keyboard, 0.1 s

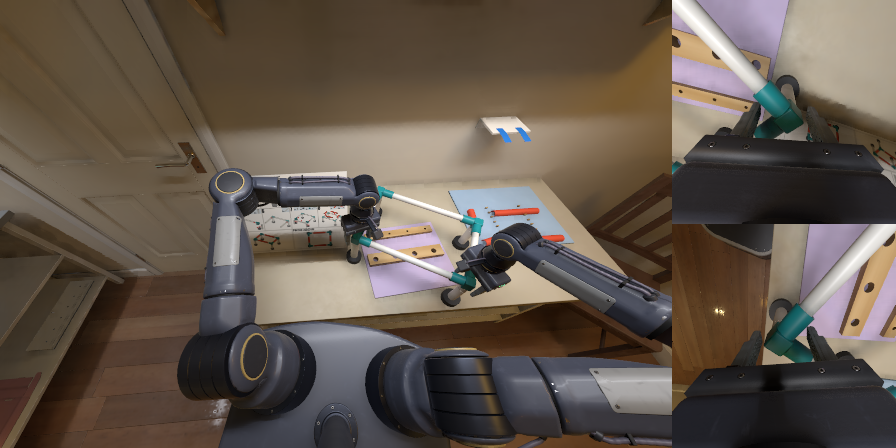R 389 640 252, 0 100 -1, -31 0 95, 65. L 74 641 405, 1 100 0, -94 1 -34, 66. Base. Camera 781, 0 81 59, 100 0 0

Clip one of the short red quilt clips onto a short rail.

R> r7 L> r8
